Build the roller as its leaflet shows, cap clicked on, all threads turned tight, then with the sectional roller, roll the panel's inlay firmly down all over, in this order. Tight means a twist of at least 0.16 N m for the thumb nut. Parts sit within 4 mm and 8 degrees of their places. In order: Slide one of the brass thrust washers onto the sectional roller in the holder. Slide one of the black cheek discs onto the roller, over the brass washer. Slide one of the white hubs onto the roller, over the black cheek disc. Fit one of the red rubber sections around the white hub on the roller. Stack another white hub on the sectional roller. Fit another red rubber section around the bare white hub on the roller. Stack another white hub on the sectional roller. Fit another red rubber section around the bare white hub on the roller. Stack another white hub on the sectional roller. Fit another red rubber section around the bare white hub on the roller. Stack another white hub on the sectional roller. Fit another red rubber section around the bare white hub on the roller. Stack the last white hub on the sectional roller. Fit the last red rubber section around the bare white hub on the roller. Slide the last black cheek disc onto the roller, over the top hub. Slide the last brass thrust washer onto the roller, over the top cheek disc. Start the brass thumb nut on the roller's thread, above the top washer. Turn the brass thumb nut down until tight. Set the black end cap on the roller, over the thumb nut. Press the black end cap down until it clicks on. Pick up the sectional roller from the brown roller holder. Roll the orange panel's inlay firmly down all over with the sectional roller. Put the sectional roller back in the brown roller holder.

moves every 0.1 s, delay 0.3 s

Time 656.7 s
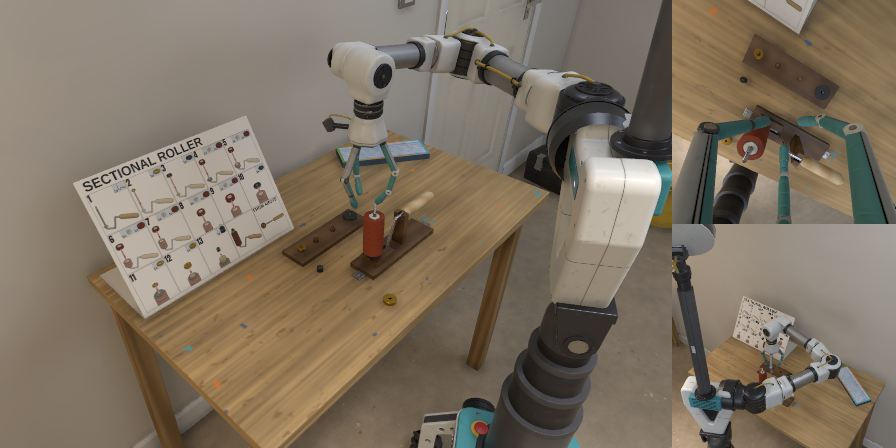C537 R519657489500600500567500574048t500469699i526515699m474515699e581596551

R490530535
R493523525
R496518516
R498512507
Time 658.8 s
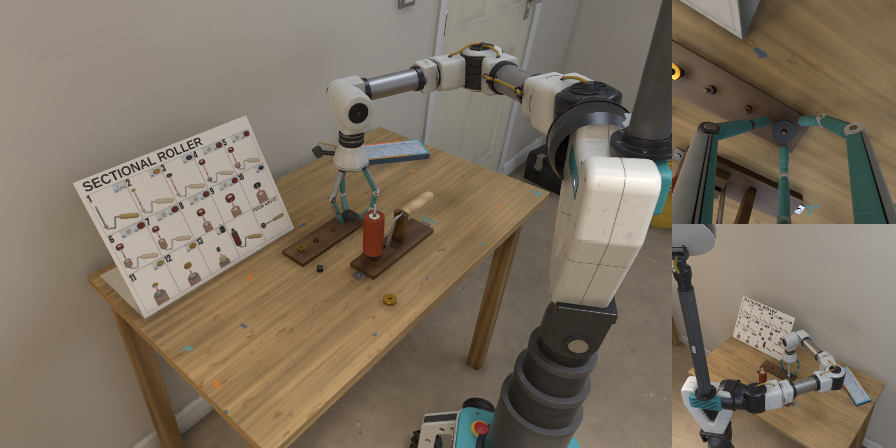C537 R512687515500600500566500575050t500469700i527516699m473516699e591604554

Rt500505500i496498500m504498500
Rt500502499
Rt500505499i494497499m506497499
Rt500501500i499499500m501499500
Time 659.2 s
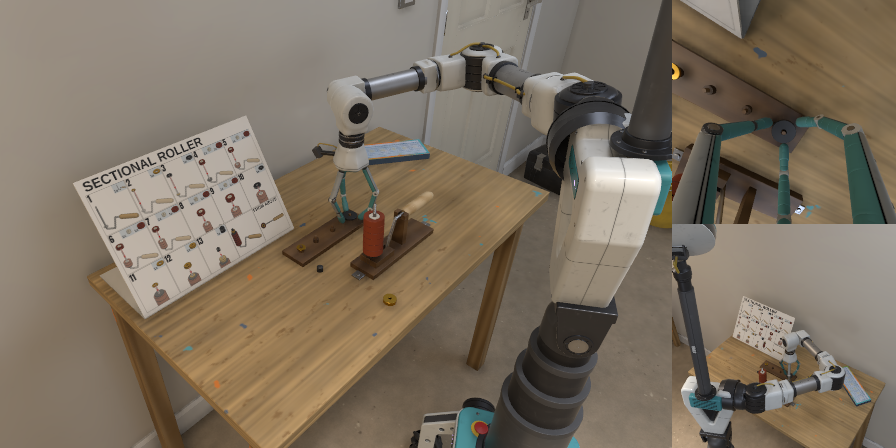C537 R512687515500600500566500575041t500474700i524514699m476514699e591604554

Rt500504500i495497499m505497499
hold
Rt500505499
Rt500504499
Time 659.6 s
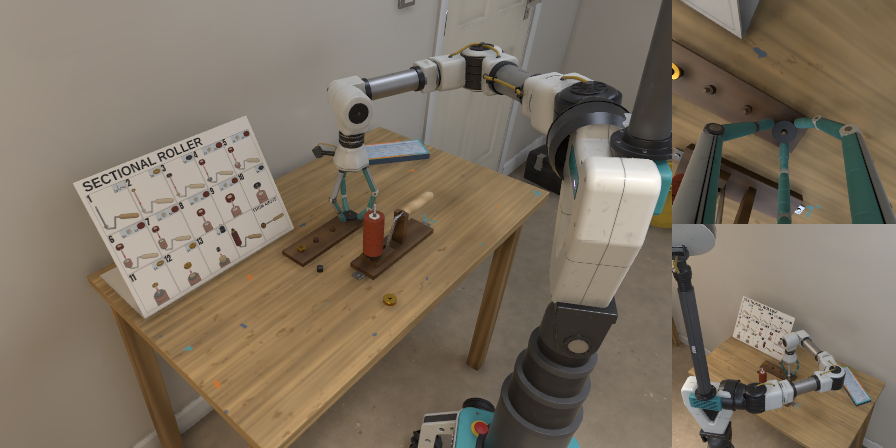C537 R512687515500600500566500575036t500476699i521512699m479513699e591604554

Rt500502499i497498499m503498499
R501497499i498499500m502499500
R501493499t500501500m501499500
R501486498t500503500i497498499m503498499
R501476497i496498498m505497498
R502466494t500503499i496498499m504498499
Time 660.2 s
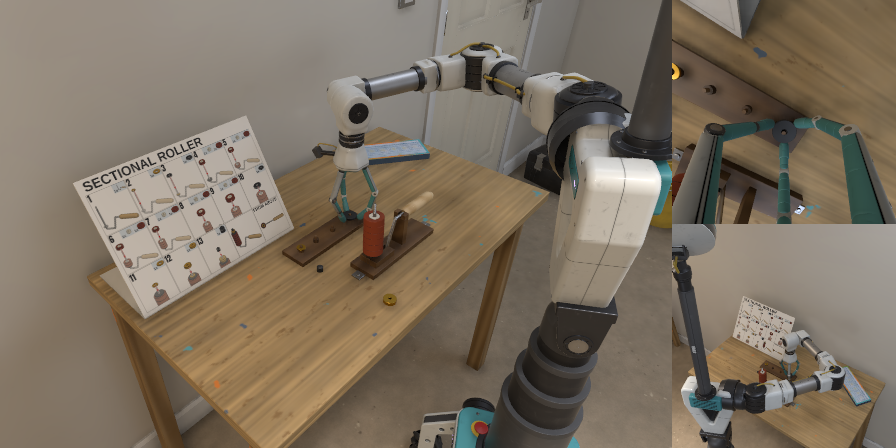C537 R512687515500600500566500575035t500477699i521512699m479512699e591604554

R504457487t500502499i497499499m503499499
R507451478501501500500i498499500m502499500
R509450469
R510450464t500503499i496497499m504497499
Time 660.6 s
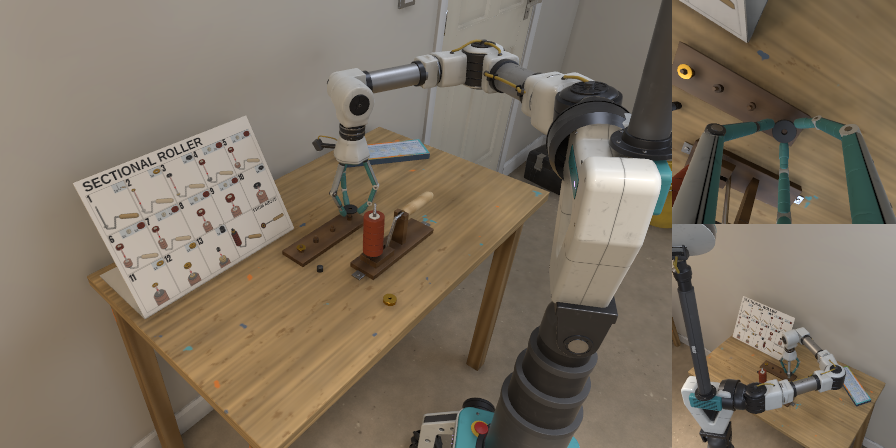C537 R512682515500600500566500575035t500477700i521512699m479512699e591603555

R511452462i495497498m505497498
R512452462
R512452462t500504500e484482495
R512452462i495498499
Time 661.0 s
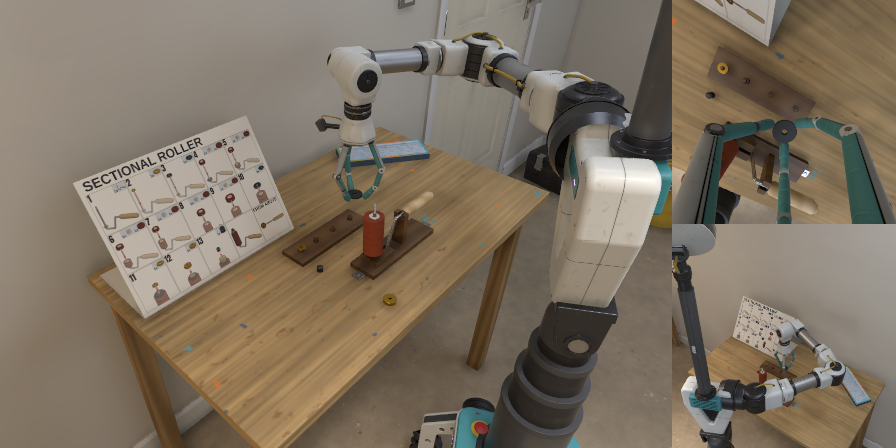C537 R515664506500600501567500574035t500477699i521513700m479513700e589598554

R511453461
R512455461
R511461463t500502499i497498500m503498500e481478490
R511470467i498498500m503499500e486476491
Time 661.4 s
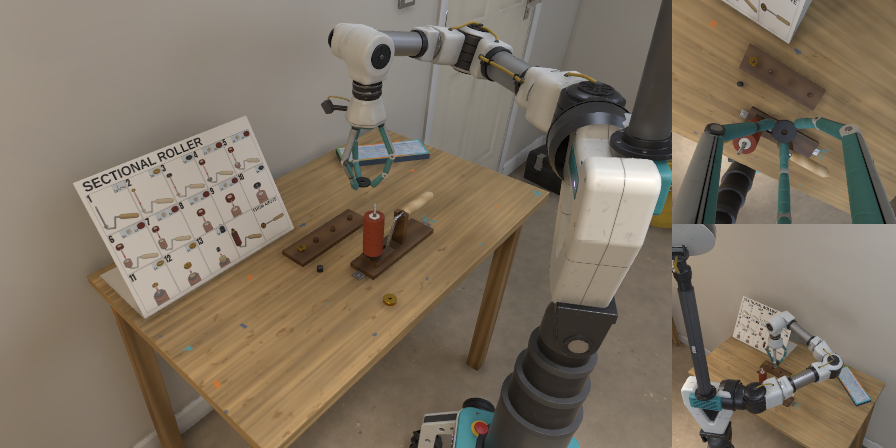C537 R518649495500600501567500574034t500477699i521512699m479512699e582592552

R509481472t500501499m502499500e492479494
R507488478i499499500m502500500
R504494485t500501500
R503497491t500502500i496498499m503498499
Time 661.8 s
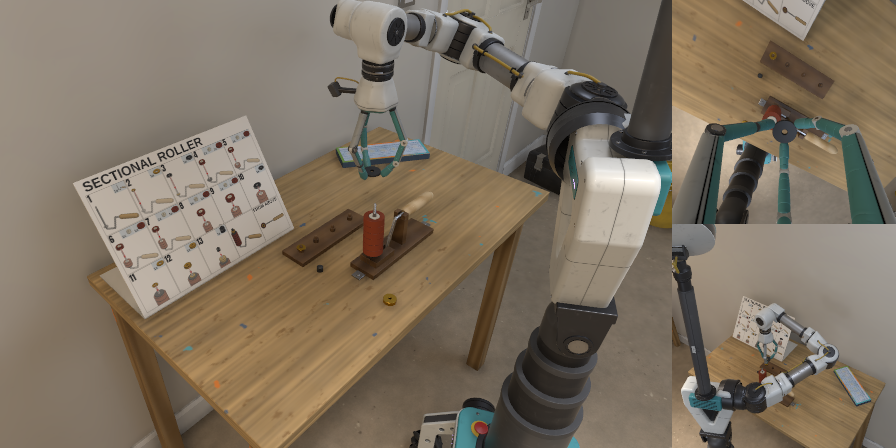C537 R522635482500600501567500574035t500477699i521513699m479513699e574584548

R502499495m504497499
R501499497m503497499
Ri497499499m502499499
Ri498499499
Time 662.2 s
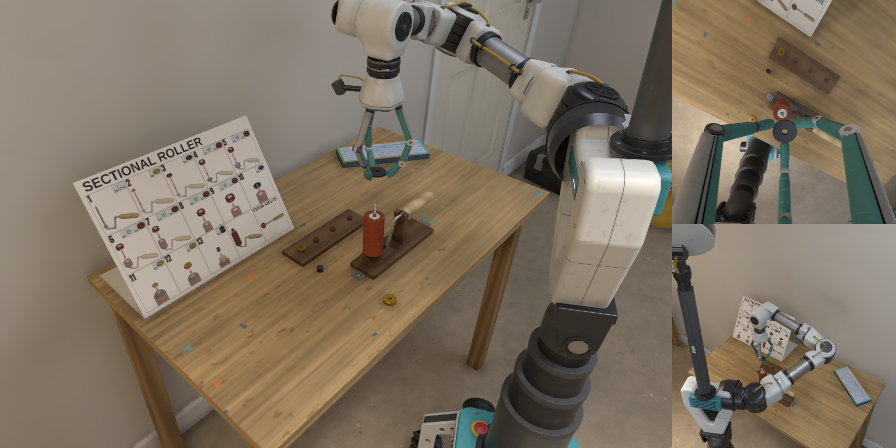C537 R524631475500600501567499574036t500477699i521513700m479513700e571580545

R501499498t500501500
Ri499499500m502499500
Rt500502499i497499499m503498499
hold
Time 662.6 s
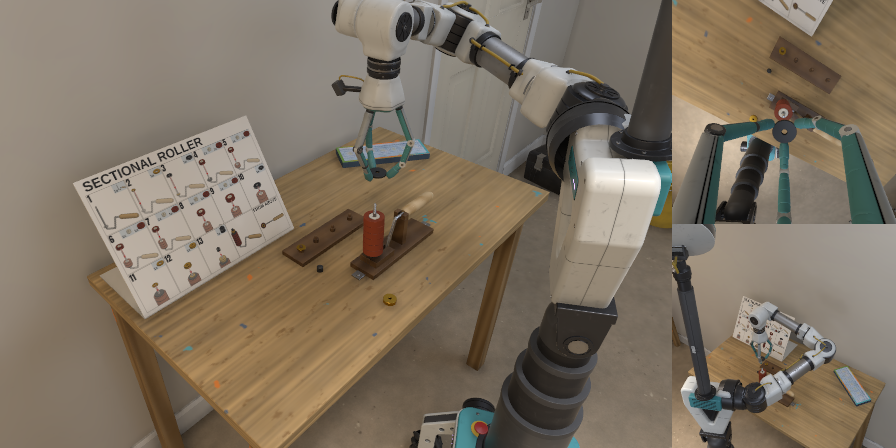C537 R524631474500600501567499574035t500477699i521513699m479513699e571580545

Rm503499499
Rt500503499i496497499m504498499
Ri495497499m505497499
R501500499
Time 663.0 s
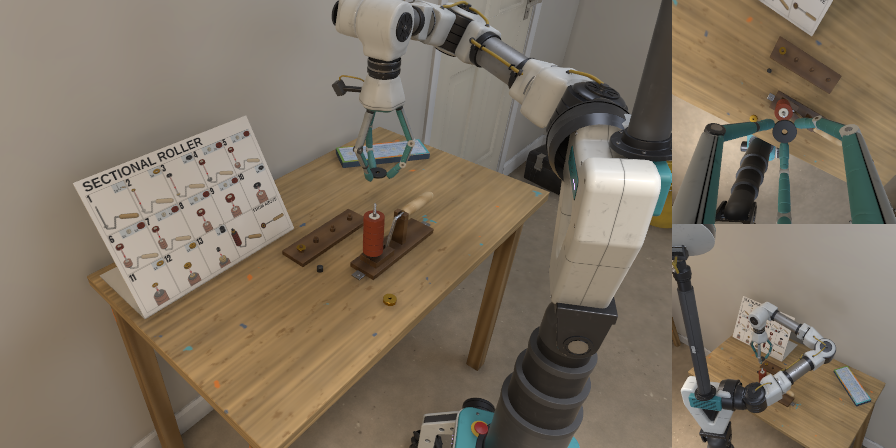C537 R525631474500600501567499574035t500477699i521513699m479513699e571580545

R501505499
R500515498499500501500t500503500
R500533498m505498499
R500547498
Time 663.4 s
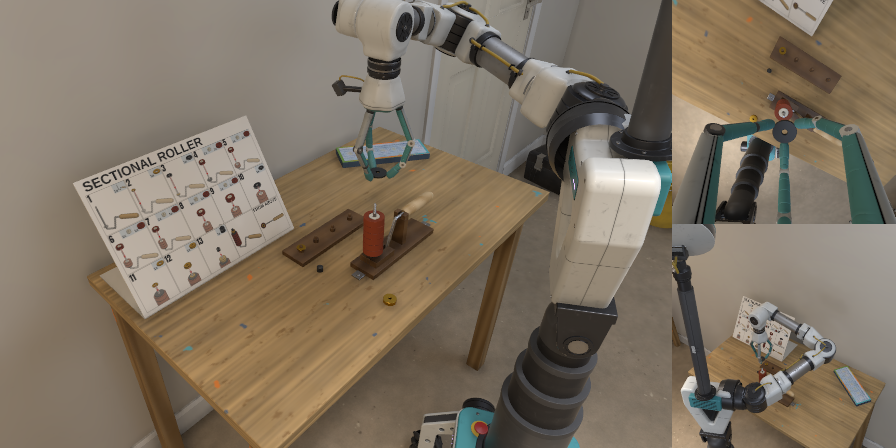C537 R525631474500600501567499574035t500477699i521513699m479513699e571580545

R501543499
R501529499i497498499m504498499
R501515499t500502499m503499499
R501510498t500501500i498499500m502499500
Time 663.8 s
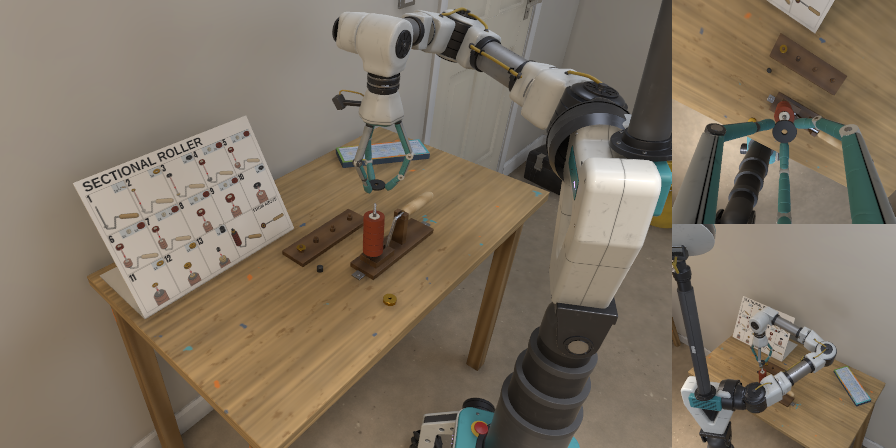C537 R524641474500600500567501574035t500477699i521513699m479513699e572585547

R500509498i498499500m501499500
R500510498t500502499i496498499m503498499
R501512498i497498499
R501514499t500502499i498499499m503499499
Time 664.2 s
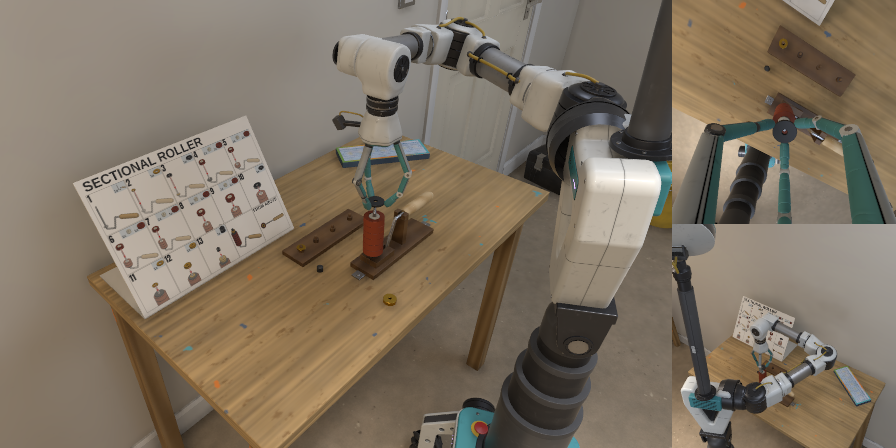C537 R524649474499600500567501574035t500477699i521513699m479513699e572589547

R500512499i496498499m504498499
R500508499t500503500i495498499m505497499
R500504498i494497499e503499501
R501502498i496498499m504498499
